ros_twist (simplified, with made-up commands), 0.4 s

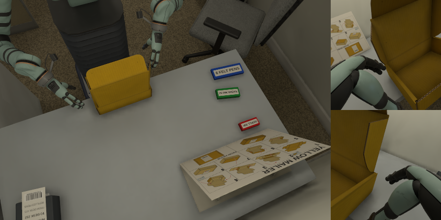R 468 -162 883, 14 53 -84, 97 10 22, 81, tips 12 -11 103, 17 87 105, 4 90 106. L 418 157 925, -2 -45 -89, -100 9 -3, 81, tips 13 10 103, 18 -89 104, 3 -89 105. Base. Camera 958 -45 1760, -32 20 -93, 39 92 6

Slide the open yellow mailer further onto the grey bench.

right_twist: {linear: {x: 0.007, y: 0.006, z: -0.032}, angular: {x: -0.04, y: 0.39, z: -0.28}}
right_gripper: {position: 0.081}
right_thumb: {thumb_x: 0.000, thumb_y: 0.000, thumb_z: 0.000}
right_index: {index_x: 0.000, index_y: 0.000, index_z: 0.000}
right_middle: {middle_x: 0.000, middle_y: 0.000, middle_z: 0.000}
left_twist: {linear: {x: 0.082, y: 0.016, z: -0.095}, angular: {x: -0.14, y: 0.06, z: 0.29}}
left_gripper: {position: 0.081}
left_thumb: {thumb_x: 0.000, thumb_y: 0.000, thumb_z: 0.000}
left_index: {index_x: 0.000, index_y: 0.000, index_z: 0.000}
left_middle: {middle_x: 0.000, middle_y: 0.000, middle_z: 0.000}
cmd_vel: {linear: {x: 0.000, y: 0.000}, angular: {z: 0.000}}
